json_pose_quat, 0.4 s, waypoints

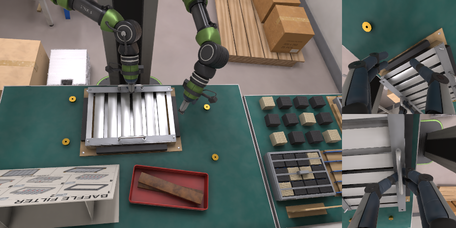R 266 6 72, -3 2 -100, -100 -4 3, 0, tips 0 -3 144, 12 4 145, -12 3 146. L 366 215 96, 0 0 -100, 77 -63 0, 46, tips 0 32 146, 12 -31 147, -12 -31 147. Base. Camera 787 3 877, -44 16 -88, 9 99 14
{"right": {"position": [0.266, 0.006, 0.072], "rotation": [0.004, 0.721, -0.692, -0.017], "gripper": 0.000, "thumb": [0.000, -0.003, 0.144], "index": [0.012, 0.004, 0.145], "middle": [-0.012, 0.003, 0.146]}, "left": {"position": [0.366, 0.215, 0.096], "rotation": [0.001, 0.904, 0.428, 0.001], "gripper": 0.046, "thumb": [0.000, 0.032, 0.146], "index": [0.012, -0.031, 0.147], "middle": [-0.012, -0.031, 0.147]}, "base": [0.000, 0.000, 0.000]}

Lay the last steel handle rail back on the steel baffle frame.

{"right": {"position": [0.267, 0.006, 0.058], "rotation": [0.006, 0.720, -0.693, -0.017], "thumb": [0.000, 0.004, 0.141], "index": [0.012, -0.001, 0.143], "middle": [-0.012, -0.003, 0.143]}, "left": {"position": [0.366, 0.215, 0.097], "thumb": [0.000, 0.033, 0.146], "middle": [-0.012, -0.032, 0.147]}}
